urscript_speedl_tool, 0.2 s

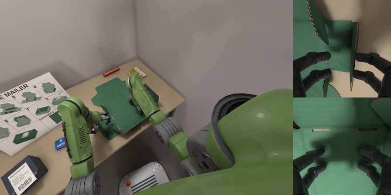R -68 707 435, 0 100 0, 62 0 -79, 66, tips 18 -41 143, 18 41 143, -18 40 143, -18 -42 143. L -265 649 276, 16 98 13, -77 21 -60, 41, tips 18 30 128, 18 -28 130, -18 -28 130, -18 28 128. Base. Camera 720, 0 81 59, 100 0 0

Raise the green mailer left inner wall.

speedl(in_tool([0.002, 0.000, 0.001, 0.00, 0.00, 0.00]), a=5) # right
rq_move(152) # right
set_thumb([0.000, 0.000, 0.000]) # right
set_index([0.000, 0.000, 0.000]) # right
set_middle([0.000, 0.000, 0.000]) # right
set_ring([0.000, 0.000, 0.000]) # right
speedl(in_tool([-0.003, -0.026, 0.037, 0.21, -0.01, -0.01]), a=5) # left
rq_move(173) # left
set_thumb([0.000, 0.000, 0.000]) # left
set_index([0.000, -0.005, 0.000]) # left
set_middle([0.000, 0.000, 0.000]) # left
set_ring([0.000, 0.000, 0.000]) # left
set_base([0.000, 0.000, 0.00])
